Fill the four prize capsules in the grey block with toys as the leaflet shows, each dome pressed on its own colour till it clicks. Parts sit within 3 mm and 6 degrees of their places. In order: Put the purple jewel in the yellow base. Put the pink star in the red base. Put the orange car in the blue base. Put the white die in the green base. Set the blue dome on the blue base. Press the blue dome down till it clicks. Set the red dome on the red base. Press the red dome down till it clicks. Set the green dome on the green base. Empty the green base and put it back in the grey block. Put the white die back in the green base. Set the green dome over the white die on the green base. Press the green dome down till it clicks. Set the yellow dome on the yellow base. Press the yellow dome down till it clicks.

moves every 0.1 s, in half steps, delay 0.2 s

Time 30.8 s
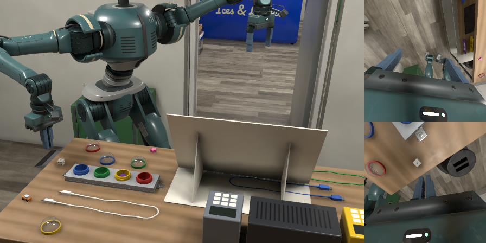C526 R394663531500600500442500418010e337594578 L578602622500600499427499431110e560561693

R616502526500540500500
R621500527499546498500
R621500527499550498500
R620500529500550500500
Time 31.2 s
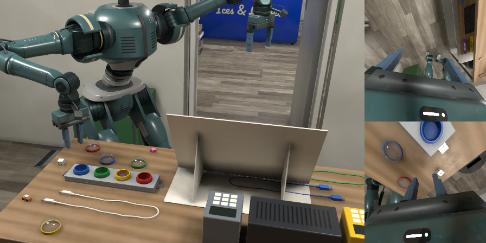C526 R416663536500600500426500433037e348595563 L578602622500600499427500431110e560561693

R620500529500550500500e607502429
R619502527499550498500e613496439
R619500527499546498500e614502451
R614502527500540500500e612508462
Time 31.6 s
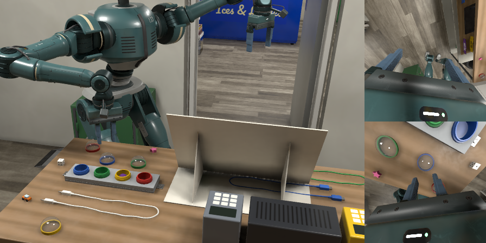C526 R442663542499600500407500463037e368596547 L578602621500600499427500431110e560561693

R607506527500532500500e609510473
R592510523499522498500e593506484
R573514516501512497500
R547516510501506497500
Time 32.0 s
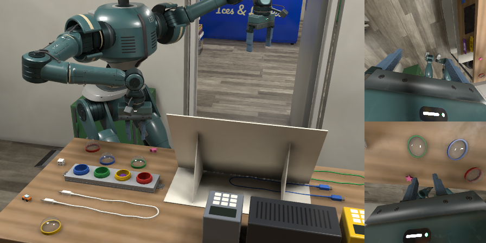C526 R466664548499600500400499492037e393597538 L578602621500600499427500431110e560561693

R526518507500502500500
R511512502
hold
hold
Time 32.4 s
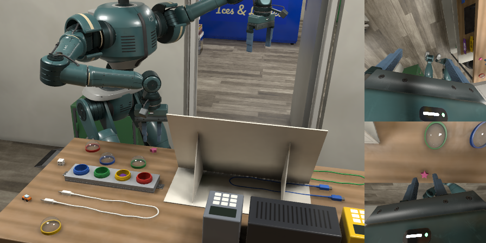C526 R478667551500600500400500498037e404599537 L578602621500600499427500431110e560560693

hold
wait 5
R498500501
hold
hold
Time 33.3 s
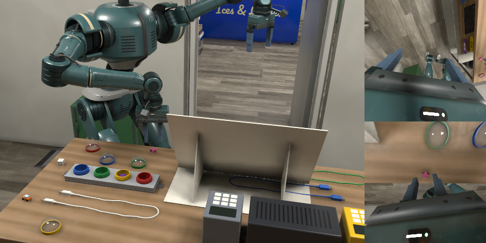C526 R478667551500600500400500498037e405599537 L578602621500600499427499431110e560560693

hold
R499514503
R499526506
R498534508
R499534506
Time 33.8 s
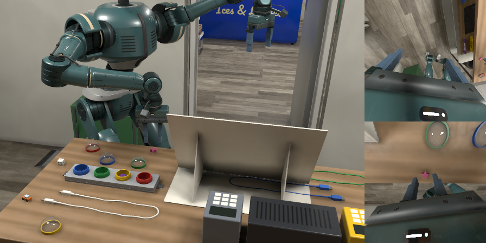C526 R478668551500600500400500498037e405600537 L578602622500600499427499431110e560560693

R501530504
R501520502
R498510501
hold
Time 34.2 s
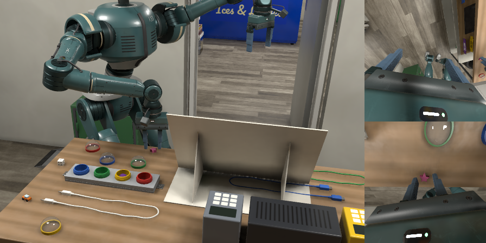C526 R478675552500600500400500498037e406603538 L578602621500600499427499431110e560560693

R500500500
R500500500500500500497
R500500500500500500496
hold
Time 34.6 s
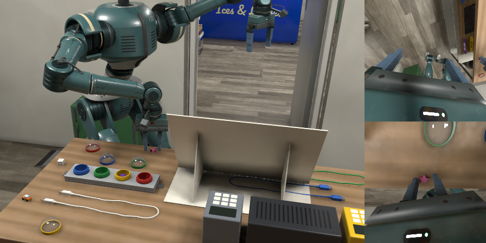C526 R477677552500600500400500498037e406603538 L578602621500600499427499431110e560560693

R500500500500500500497
hold
R500500500500500500497
hold
